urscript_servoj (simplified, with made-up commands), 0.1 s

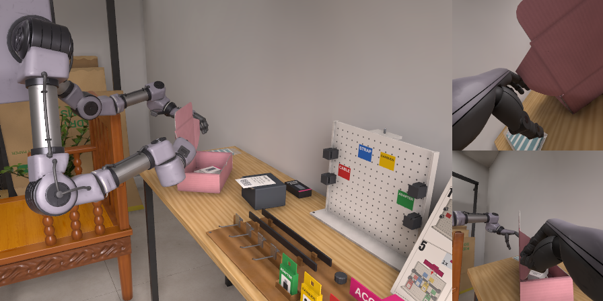R joints -15 19 118 95 -42 -38, 423 -124 158, 26 82 -50, 74 16 65, 0, tips 15 38 124, 20 48 125, 5 44 122, -11 51 122, -29 52 110. L joints 38 5 62 59 -67 -64, 679 142 121, 24 -37 -90, -52 73 -44, 80, tips 15 1 125, 25 -94 126, 5 -94 125, -15 -95 122, -38 -93 108. Torso joints 457. Base. Camera -215 -1241 588, 58 75 -31, 79 -61 0
right: servoj([-0.2663, 0.3325, 2.0577, 1.6569, -0.7282, -0.6550])
right: rq_move(255)
right: set_thumb([0.015, 0.038, 0.124])
right: set_index([0.020, 0.048, 0.125])
right: set_middle([0.005, 0.044, 0.122])
right: set_ring([-0.011, 0.051, 0.122])
right: set_little([-0.029, 0.052, 0.110])
left: servoj([0.6586, 0.0806, 1.0841, 1.0288, -1.1743, -1.1138])
left: rq_move(43)
left: set_thumb([0.015, 0.001, 0.125])
left: set_index([0.025, -0.094, 0.126])
left: set_middle([0.005, -0.094, 0.125])
left: set_ring([-0.015, -0.095, 0.122])
left: set_little([-0.038, -0.093, 0.108])
set_torso([0.457])
set_base([0.000, 0.000, 0.0000])

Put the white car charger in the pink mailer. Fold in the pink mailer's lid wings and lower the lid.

right: servoj([-0.2166, 0.3414, 2.0075, 1.6814, -0.7558, -0.6640])
right: rq_move(253)
right: set_thumb([0.015, 0.043, 0.123])
right: set_index([0.020, 0.049, 0.125])
right: set_middle([0.005, 0.049, 0.125])
right: set_ring([-0.011, 0.052, 0.122])
left: servoj([0.6524, 0.0738, 1.0947, 1.0205, -1.1795, -1.1282])
left: rq_move(41)
left: set_thumb([0.015, 0.001, 0.124])
left: set_index([0.025, -0.095, 0.126])
left: set_ring([-0.015, -0.094, 0.122])
set_base([0.000, 0.000, 0.0001])
